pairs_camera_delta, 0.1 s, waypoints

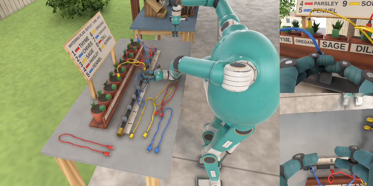R 258 -414 1549, 10 76 64, -26 64 -72, 26, tips 0 -22 129, 12 21 130, -12 21 131. L 11 -117 1476, -100 4 9, 4 -66 75, 0, tips 0 7 126, 12 3 125, -12 -14 136. Base. Camera 933, -8 -76 -65

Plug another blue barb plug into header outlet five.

R: position x=-1 y=+0 z=+0 grip=+1 thumb thumb_x=+0 thumb_y=+0 thumb_z=+0 index index_x=+0 index_y=+1 index_z=+0 middle middle_x=+0 middle_y=+1 middle_z=+0 | L: position x=+0 y=+3 z=+0 rotation rx=-0.1 ry=+0.1 rz=-0.1 grip=+2 thumb thumb_x=+0 thumb_y=+4 thumb_z=+0 index index_x=+0 index_y=-4 index_z=+0 middle middle_x=+0 middle_y=-4 middle_z=+0 | base forward=+0 left=+0 turn_left=+0.0
